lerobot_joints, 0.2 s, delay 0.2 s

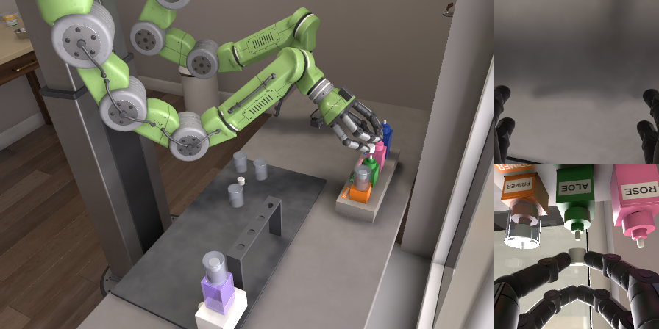R joints -31 14 22 88 112 98 98, 657 -23 909, 79 -22 -57, 27 96 0, 11, tips 18 -12 146, 18 15 147, -18 5 143, -18 -5 143. L joints 13 -36 86 64 127 153 -62, 427 234 817, 3 -17 -99, 99 17 0, 126, tips 18 74 147, 18 -74 147, -18 -74 147, -18 74 147. Torso joints 602. Base. Camera 687 -863 1453, -31 74 -59, 94 34 -6
{"right_j1.pos": -31.4, "right_j2.pos": 13.6, "right_j3.pos": 22.5, "right_j4.pos": 88.4, "right_j5.pos": 112.4, "right_j6.pos": 98.1, "right_j7.pos": 97.5, "right_grip.pos": 9, "right_thumb_x.pos": 18.2, "right_thumb_y.pos": -12.4, "right_thumb_z.pos": 146.2, "right_index_x.pos": 18.4, "right_index_y.pos": 14.5, "right_index_z.pos": 146.9, "right_middle_x.pos": -18.4, "right_middle_y.pos": 5.0, "right_middle_z.pos": 143.3, "right_ring_x.pos": -18.4, "right_ring_y.pos": -5.1, "right_ring_z.pos": 143.2, "left_j1.pos": 12.9, "left_j2.pos": -35.9, "left_j3.pos": 86.1, "left_j4.pos": 64.4, "left_j5.pos": 126.8, "left_j6.pos": 152.6, "left_j7.pos": -62.5, "left_grip.pos": 100, "left_thumb_x.pos": 18.4, "left_thumb_y.pos": 74.0, "left_thumb_z.pos": 146.6, "left_index_x.pos": 18.4, "left_index_y.pos": -74.1, "left_index_z.pos": 146.5, "left_middle_x.pos": -18.4, "left_middle_y.pos": -74.1, "left_middle_z.pos": 146.5, "left_ring_x.pos": -18.4, "left_ring_y.pos": 74.1, "left_ring_z.pos": 146.5, "t1.pos": 602.0, "forward.pos": 0.0, "left.pos": 0.0, "turn_left.pos": 0.0}

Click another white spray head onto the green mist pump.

{"right_j1.pos": -31.3, "right_j2.pos": 13.5, "right_j3.pos": 21.6, "right_j4.pos": 88.2, "right_j5.pos": 113.7, "right_j6.pos": 96.2, "right_j7.pos": 98.6, "right_grip.pos": 0, "right_thumb_x.pos": 18.2, "right_thumb_y.pos": -1.9, "right_thumb_z.pos": 141.7, "right_index_x.pos": 18.4, "right_index_y.pos": -5.0, "right_index_z.pos": 137.9, "right_middle_x.pos": -18.4, "right_middle_y.pos": -3.0, "right_middle_z.pos": 139.3, "right_ring_x.pos": -18.4, "right_ring_y.pos": 2.9, "right_ring_z.pos": 139.2, "left_j1.pos": 12.9, "left_j2.pos": -35.9, "left_j3.pos": 86.1, "left_j4.pos": 64.3, "left_j5.pos": 126.9, "left_j6.pos": 152.6, "left_j7.pos": -62.5, "left_grip.pos": 100, "left_thumb_x.pos": 18.4, "left_thumb_y.pos": 74.0, "left_thumb_z.pos": 146.6, "left_index_x.pos": 18.4, "left_index_y.pos": -74.1, "left_index_z.pos": 146.5, "left_middle_x.pos": -18.4, "left_middle_y.pos": -74.1, "left_middle_z.pos": 146.5, "left_ring_x.pos": -18.4, "left_ring_y.pos": 74.1, "left_ring_z.pos": 146.5, "t1.pos": 602.1, "forward.pos": -0.1, "left.pos": -0.1, "turn_left.pos": 0.0}
